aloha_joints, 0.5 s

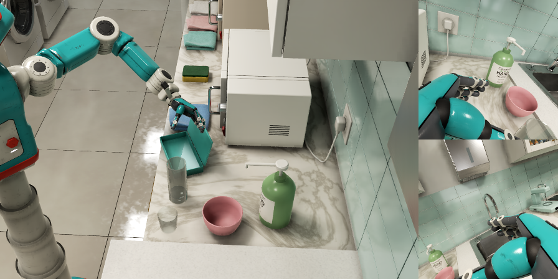R joints 40 21 17 127 -108 84 -113, 337 -115 363, 15 97 -19, 98 -12 17, 63, tips 10 -8 81, 14 69 82, 3 70 83, -8 70 80, -19 69 68. L joints 61 107 -90 96 -143 -15 -47, 316 406 184, 69 -61 -39, -63 -77 10, 63, tips 10 8 81, 14 -69 82, 3 -70 83, -8 -70 80, -19 -69 68. Torso joints 464. Camera 1079 -205 1004, -56 50 -66, 67 74 0
[1.069, 1.866, -1.567, 1.672, -2.490, -0.266, -0.817, 1.00, 0.010, 0.008, 0.081, 0.014, -0.069, 0.082, 0.003, -0.070, 0.083, -0.008, -0.070, 0.080, -0.019, -0.069, 0.068, 0.704, 0.370, 0.293, 2.219, -1.890, 1.471, -1.965, 1.00, 0.010, -0.008, 0.081, 0.014, 0.069, 0.082, 0.003, 0.070, 0.083, -0.008, 0.070, 0.080, -0.019, 0.069, 0.068, 0.464]

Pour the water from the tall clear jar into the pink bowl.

[1.035, 1.557, -1.764, 1.279, -2.433, -0.744, -1.019, 1.00, 0.010, 0.008, 0.081, 0.014, -0.069, 0.082, 0.003, -0.070, 0.083, -0.008, -0.070, 0.080, -0.019, -0.069, 0.068, 0.703, 0.371, 0.295, 2.221, -1.888, 1.471, -1.965, 1.00, 0.010, -0.008, 0.081, 0.014, 0.069, 0.082, 0.003, 0.070, 0.083, -0.008, 0.070, 0.080, -0.019, 0.069, 0.068, 0.464]
